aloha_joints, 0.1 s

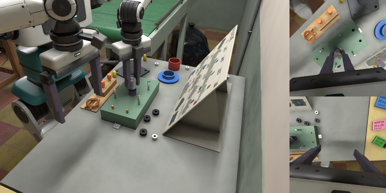R joints 115 50 -97 102 -71 99 -127, 440 -242 187, 0 0 -100, 0 -100 0, 128. L joints 110 15 -103 95 -71 81 -123, 427 17 101, 0 0 -100, 33 94 0, 29. Torso joints 329. Base. Camera 836 -555 577, -42 68 -61, 84 54 2
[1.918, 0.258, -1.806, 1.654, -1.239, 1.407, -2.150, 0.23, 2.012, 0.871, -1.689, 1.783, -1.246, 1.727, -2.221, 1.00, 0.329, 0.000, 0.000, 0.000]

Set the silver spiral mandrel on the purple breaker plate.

[1.906, 0.258, -1.813, 1.659, -1.253, 1.395, -2.146, 0.00, 2.012, 0.871, -1.689, 1.783, -1.246, 1.726, -2.221, 1.00, 0.329, 0.000, 0.000, 0.000]
